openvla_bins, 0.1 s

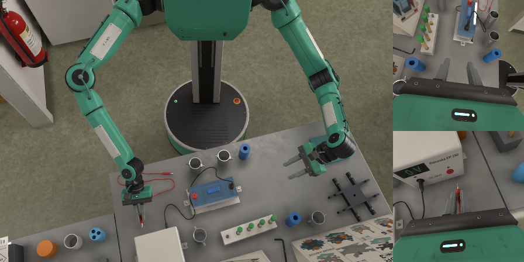R -216 337 1307, 11 94 31, -99 13 -3, 10. L 341 145 1227, -66 47 59, -25 -87 42, 40. Camera 1361, -2 -44 -90

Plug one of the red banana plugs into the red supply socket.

130 133 125 128 125 122 0 128 128 128 128 128 128 93
